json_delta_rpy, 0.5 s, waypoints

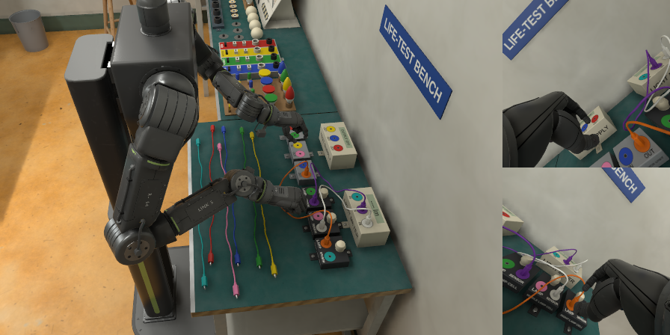R 369 -178 140, 39 -3 -92, 91 -12 39, 11, tips 12 23 104, 13 56 105, 5 36 62, -8 34 56, -18 33 50. L 429 95 155, 39 -2 -92, -92 0 -39, 11, tips 13 -23 105, 13 -56 106, 6 -36 62, -8 -34 55, -17 -33 50. Base. Camera 157 -894 1050, 8 70 -71, 99 -12 0

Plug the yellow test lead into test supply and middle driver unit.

{"right": {"position": {"x": -55.2, "y": -62.1, "z": -48.4}, "rotation": {"roll": -30.4, "pitch": 9.1, "yaw": -6.5}, "grip": 0.17, "thumb": {"thumb_x": 0.0, "thumb_y": -2.0, "thumb_z": 0.0}, "index": {"index_x": 0.0, "index_y": 2.0, "index_z": 0.0}, "middle": {"middle_x": 0.0, "middle_y": -0.1, "middle_z": 0.6}, "ring": {"ring_x": 0.0, "ring_y": 0.0, "ring_z": 0.1}, "little": {"little_x": 0.1, "little_y": 0.0, "little_z": 0.0}}, "left": {"position": {"x": -99.2, "y": 144.2, "z": -50.3}, "rotation": {"roll": 30.9, "pitch": 5.2, "yaw": 12.0}, "grip": 0.17, "thumb": {"thumb_x": -1.0, "thumb_y": 2.0, "thumb_z": 0.0}, "index": {"index_x": -1.0, "index_y": -1.0, "index_z": 0.0}, "middle": {"middle_x": 0.0, "middle_y": 0.1, "middle_z": 0.0}, "ring": {"ring_x": 0.0, "ring_y": -0.1, "ring_z": -0.1}, "little": {"little_x": 0.2, "little_y": 0.0, "little_z": 0.2}}}
